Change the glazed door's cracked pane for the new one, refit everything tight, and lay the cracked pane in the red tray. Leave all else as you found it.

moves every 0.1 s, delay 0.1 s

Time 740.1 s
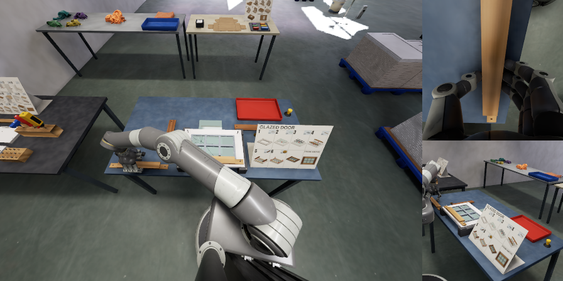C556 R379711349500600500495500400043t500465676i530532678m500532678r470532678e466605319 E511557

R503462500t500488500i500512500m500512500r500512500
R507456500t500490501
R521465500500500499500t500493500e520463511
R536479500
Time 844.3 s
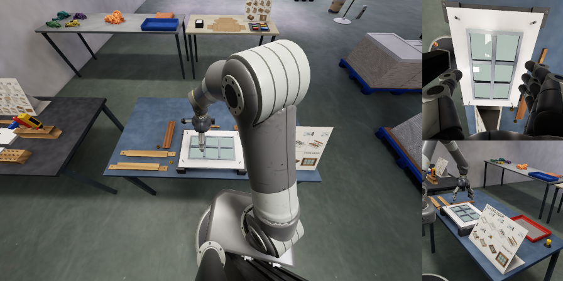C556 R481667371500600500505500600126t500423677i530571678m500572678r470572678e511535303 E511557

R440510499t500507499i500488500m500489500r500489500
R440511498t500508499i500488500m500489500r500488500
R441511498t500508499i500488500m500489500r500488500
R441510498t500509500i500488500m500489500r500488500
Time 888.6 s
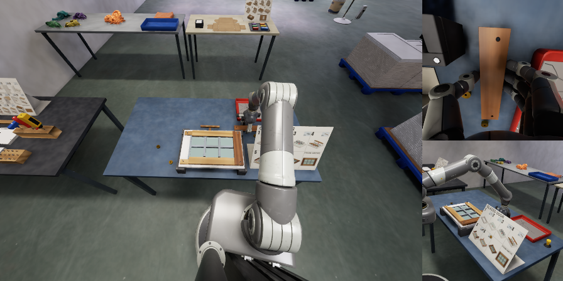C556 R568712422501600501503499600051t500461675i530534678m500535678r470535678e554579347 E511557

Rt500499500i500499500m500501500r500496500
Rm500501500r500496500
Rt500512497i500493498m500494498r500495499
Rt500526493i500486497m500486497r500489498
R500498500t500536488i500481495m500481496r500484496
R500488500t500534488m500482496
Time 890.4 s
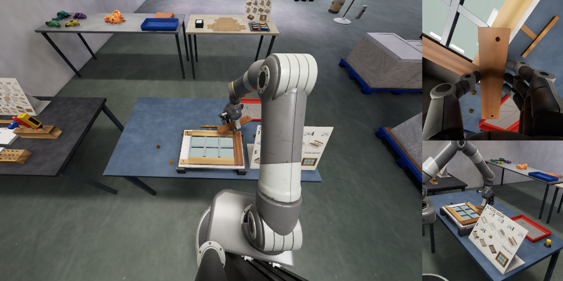C556 R526680400501600501447500585047t500463675i530533678m500533678r470533678e538546326 E511557

R447492471500478500500
R446491470499478500500
R446491471499478500500
R447492471499478500500
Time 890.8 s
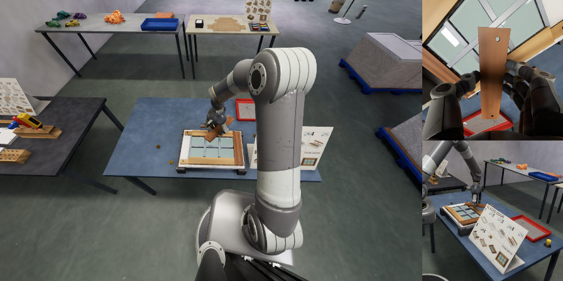C556 R502676387501600501421500562047t500463675i530533678m500533678r470533678e531541319 E511557

R447492471499478500500
R447491471500478500500
R447491470500478500500
R447492470499479500500
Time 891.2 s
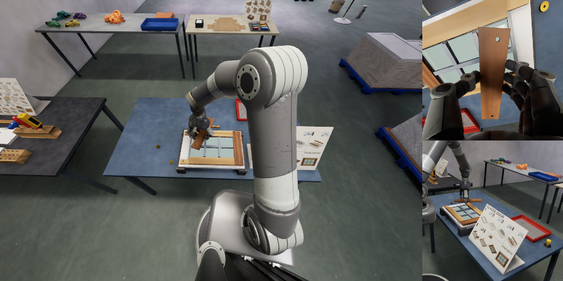C556 R478672375501600501405500531047t500463675i530533678m500533678r470533678e523539314 E511557

R449495472499479501500
R460510478500483501500
R473525485500489500500
R487530493500495500500
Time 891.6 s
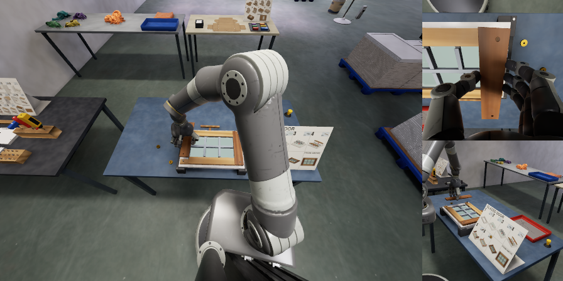C556 R460677365501600500400501506047t500463675i530533678m500533678r470533678e515542316 E511557

R496525499
R501514500
hold
R501499500
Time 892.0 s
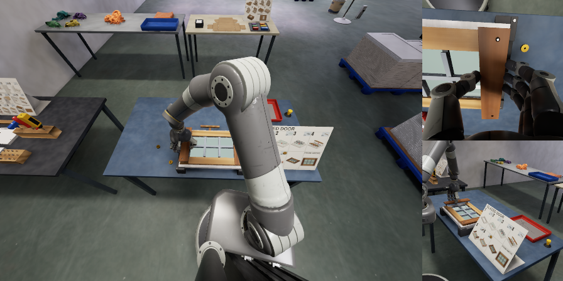C556 R459684364500600500400500505047t500463675i530533678m500533678r470533678e513546319 E511557

hold
hold
R500502501
R499504501
R499504501
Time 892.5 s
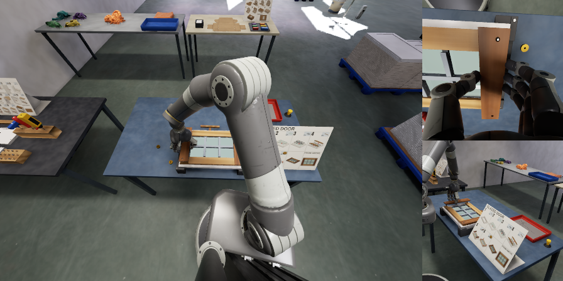C556 R459684365500600501400500505047t500463675i530533678m500533678r470533678e512546319 E511557

R499504500
R500505500
R500505500
R500504500
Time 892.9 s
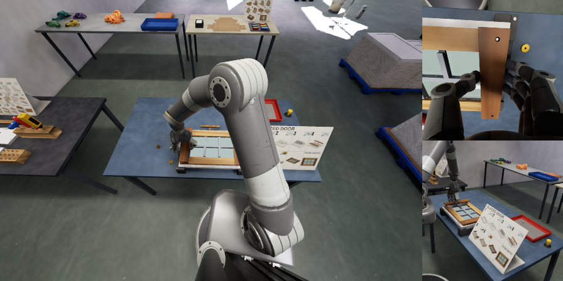C556 R458687365500600500400500505047t500463675i530533678m500533678r470533678e511547320 E511557

R500504500
R501504500
R501505500
R500505499
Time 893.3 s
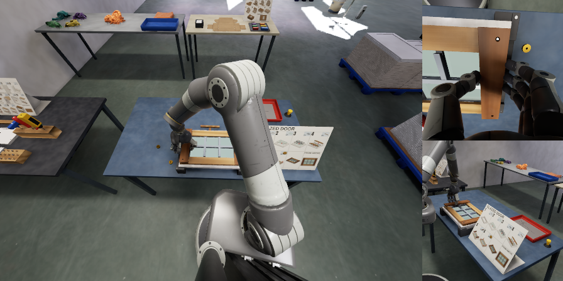C556 R458689365500600501400500505047t500463675i530533678m500533678r470533678e511549321 E511557

R500505499
R500504500
R500504500
R500505500
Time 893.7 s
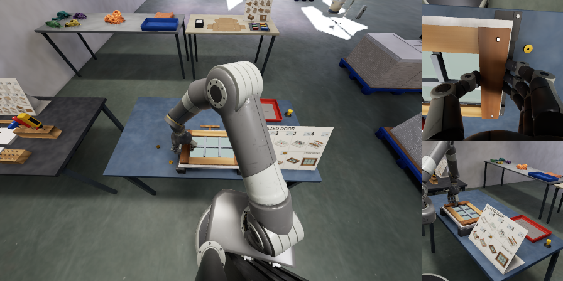C556 R458691365500600500400500505047t500463675i530533678m500533678r470533678e510550322 E511557

R500506500500500501500
R500499500500500500500
hold
hold
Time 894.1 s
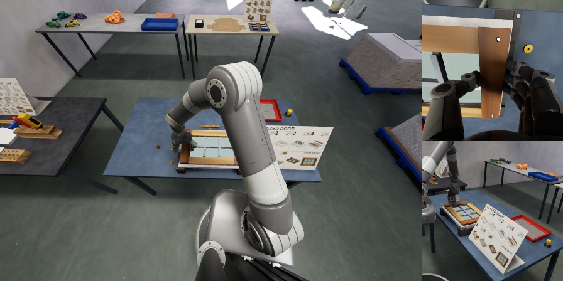C556 R458691365501600500400501505046t500464675i530533678m500533678r470534678e510550322 E511557

hold
hold
hold
R500501500
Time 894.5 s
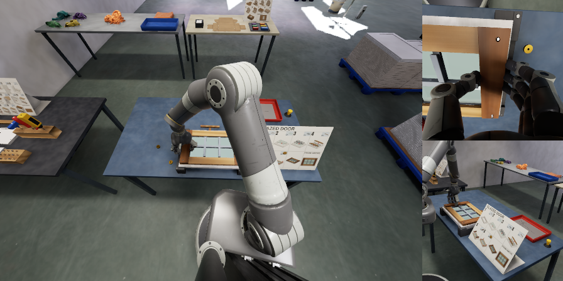C556 R458691365501600500400501505046t500464675i530533678m500533678r470534678e510550322 E511557

R500503500
R500505500
R500500500
hold
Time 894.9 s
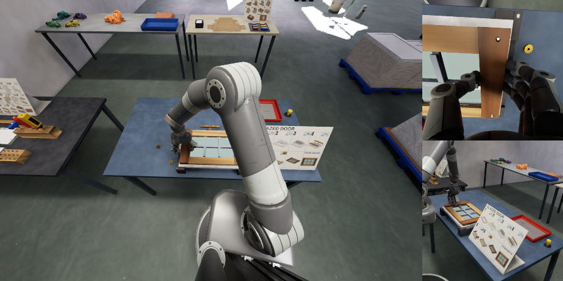C556 R458691365501600500400501505046t500464675i530533678m500533678r470534678e510550323 E511557

hold
hold
hold
R500500500
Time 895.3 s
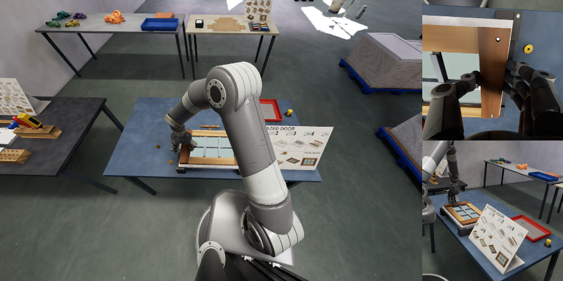C556 R458691365501600500400501505046t500464675i530533678m500533678r470534678e510550322 E511557

hold
R499500500501500501500
R497500502502500501500
hold
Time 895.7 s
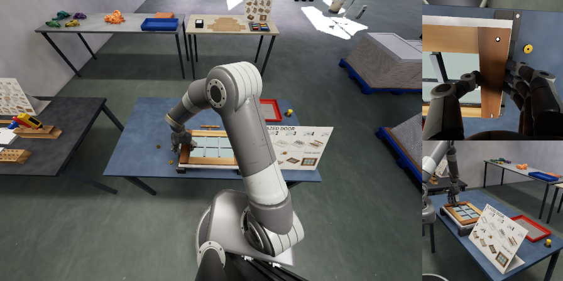C556 R458691365500600500400500505046t500463675i530533678m500533678r470533678e510550322 E511557

hold
R500500500
R503500497
R504500496
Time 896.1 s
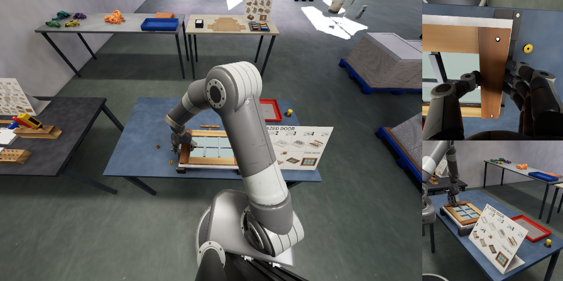C556 R458691364500600501400500505046t500464675i530533678m500533678r470534678e510549322 E511557

R503499498
R502499499t500532489m500480494r500481494
R500499500
R499499501
hold
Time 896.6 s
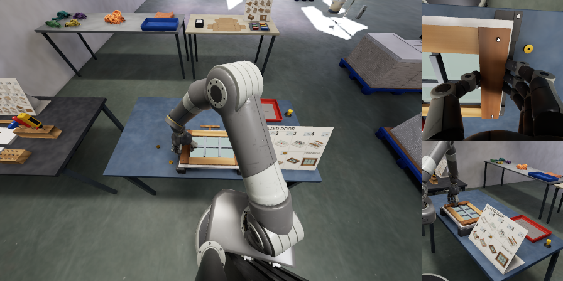C556 R458691365500600501400500505046t500463675i530533678m500533678r470533678e510549322 E511557

hold
hold
R500501500
R500503500
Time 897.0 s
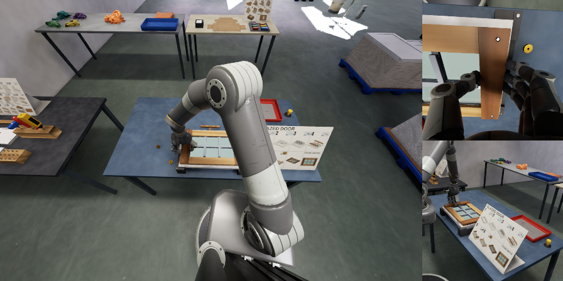C556 R458691365500600501400500505046t500463675i530533678m500533678r470533678e510549322 E511557

R500504500
R501504500
R501503500
hold
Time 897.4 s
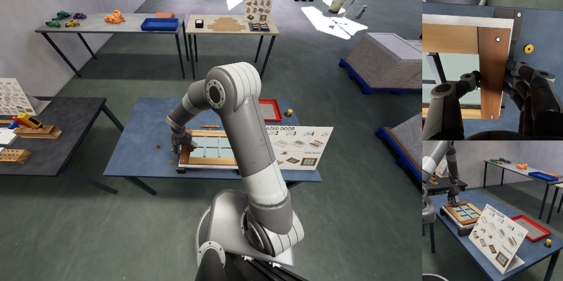C556 R458693365500600501400500505046t500463675i530533678m500533678r470533677e510550323 E511557

hold
R500500500500500500500
hold
hold
hold
R500500500
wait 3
R500501500t500528492i500483496m500483496r500484496
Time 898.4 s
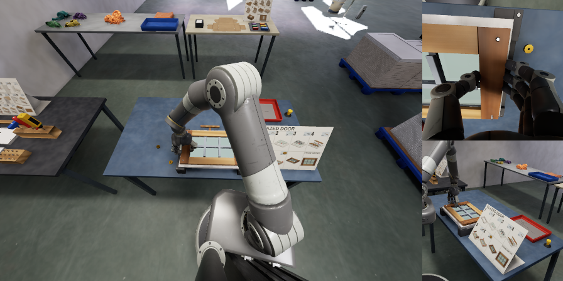C556 R458693365499600501400499505046t500463675i530533678m500533678r470533677e510550322 E511557

R501502500500501499500t500512498i500493499m500493499r500493499
R501503500t500499500i500501500m500501500r500501500
R501501499t500499500i500502500m500502500r500502500
R501494499500499500500t500498499i500503500m500503500r500503500
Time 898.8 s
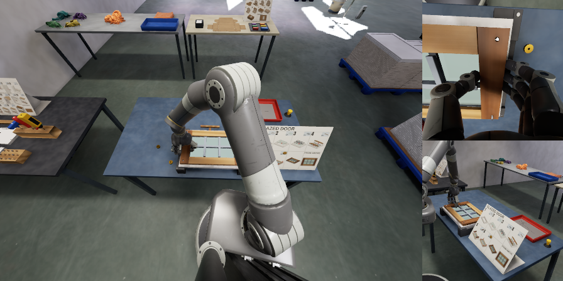C556 R458693365500600501400500506051t500461676i530534678m500534678r470535678e510550322 E511557

R501486500t500497500i500504500m500504500r500504500
R500480500t500492500i500511500m500509500r500508500
R500481500t500494500i500509500
R500489500t500496500
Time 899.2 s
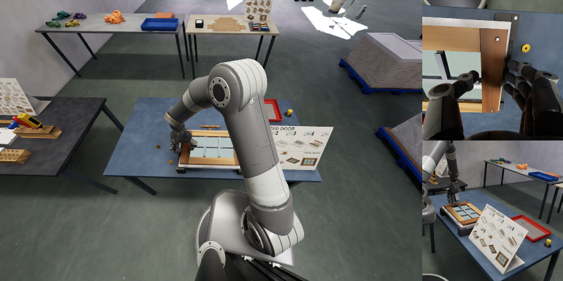C556 R458685365500600501400500505063t500455675i530543678m500542678r470541678e512546319 E511557

Ri500501499
hold
R500500501r500501500
Ri500501500r500502500
Rt500492503i500513502m500507502r500513502
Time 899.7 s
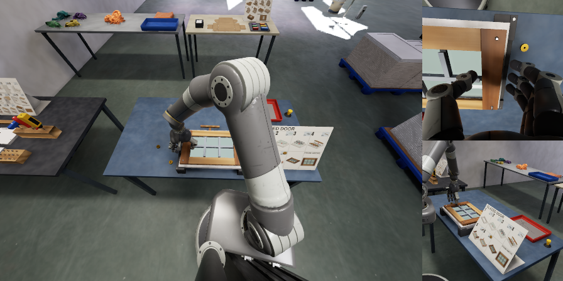C556 R458685365500600501400500505066t500454675i530544678m500544678r470543678e512546319 E511557

Rt500477505i500538501m500522504r500538501
Rt500463503i500556494m500534502r500555494
Rt500462498i500557484m500536498r500557484
Rt500473496i500539482m500526496r500540482
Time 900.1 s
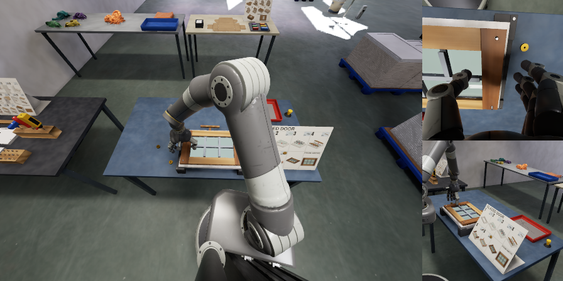C556 R458685365500600501400500505120t500428680i530589677m500571682r470589677e512546319 E511557

Rt500485496i500521487
Ri500512491r500512491
Rt500497499i500507495r500508494
R500498500t500503499i500506495m500496500r500506495
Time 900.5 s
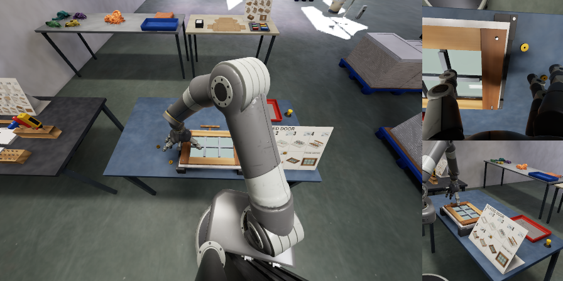C556 R458685365500600501400500505152t500408676i530620660m500590678r470620661e512546319 E511557

R500490499t500512500m500488500
R498483498500499500500m500488500
R491481496500493500500t500510499m500489499
R483485493500484500500t500508499m500489499
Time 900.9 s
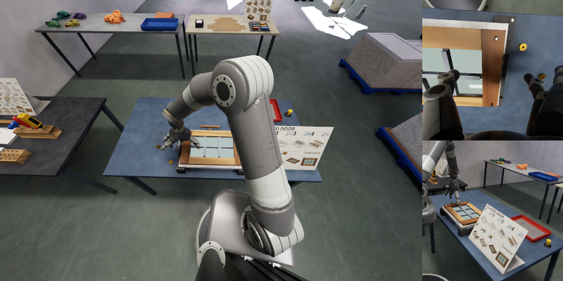C556 R457680364500600501400500503136t500418676i530624657m500578678r470624657e513543317 E511557

R481494492500476499500t500507500m500489500
R481503491500470499500t500507500m500487500
R478509491499468500500t500507500m500487501
R476512489499468500500t500508499m500488500
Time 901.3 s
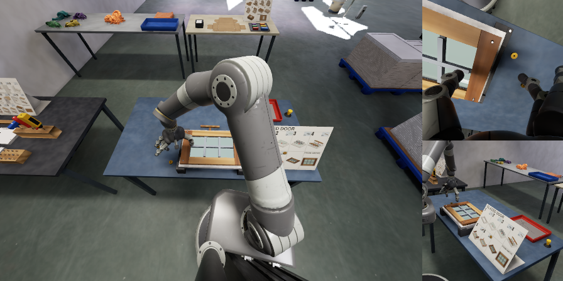C556 R449678361500600501407500464113t500427676i530625657m500563678r470624657e511546319 E511557

R475512489500468500500t500508500m500488500
R475512488500468500500t500508500m500488500
R477512490500468500500t500509500m500488500
R480514491500470500500t500510500m500488500
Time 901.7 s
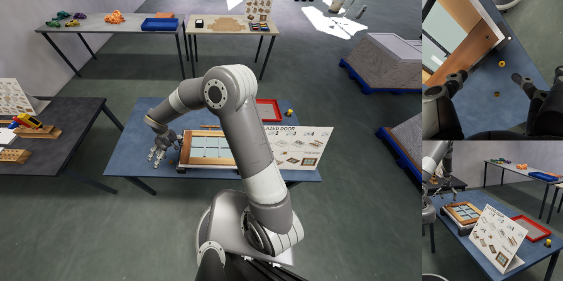C556 R437684356500600500436500423090t500435676i530625657m500549678r470624657e506553324 E511557

R485525493500480501500t500510500m500488500
R489535495500491501500t500510500m500488500
R494533498500497500500t500510500m500495500
R499523499t500511500m500495500
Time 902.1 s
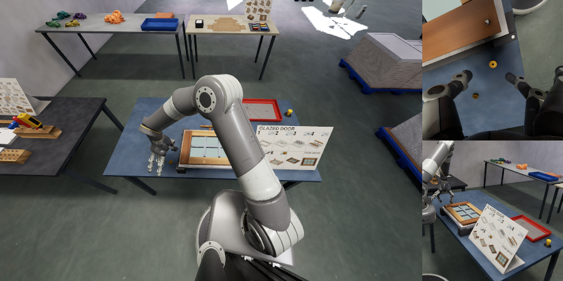C556 R431696353500600500459500409065t500446676i530625657m500535678r470624657e500562328 E511557

R501511500t500512500m500497500
R501503500t500512500m500497500
Rt500512500
Rt500503499i500499501m500494499r500500501
